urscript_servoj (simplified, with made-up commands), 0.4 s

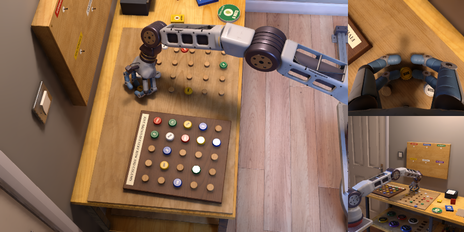R joints 15 69 38 30 63 14, 1137 -102 18, 32 38 -87, 76 -65 0, 17, tips 18 -16 131, 18 17 130, -18 20 131, -18 -20 131. Torso joints 354. Base. Camera 821 720 1370, 11 -47 -88, -99 -11 -6
servoj([0.2540, 1.2068, 0.6593, 0.5235, 1.0962, 0.2463])
rq_move(220)
set_thumb([0.018, -0.016, 0.131])
set_index([0.018, 0.017, 0.130])
set_middle([-0.018, 0.020, 0.131])
set_ring([-0.018, -0.020, 0.131])
set_torso([0.354])
set_base([0.000, 0.000, 0.0000])

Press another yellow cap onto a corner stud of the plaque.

servoj([0.2540, 1.1940, 0.6511, 0.5199, 1.1169, 0.2583])
rq_move(249)
set_thumb([0.018, -0.016, 0.126])
set_index([0.018, 0.004, 0.123])
set_middle([-0.018, 0.003, 0.122])
set_ring([-0.018, -0.004, 0.122])
set_base([0.000, 0.000, -0.0005])
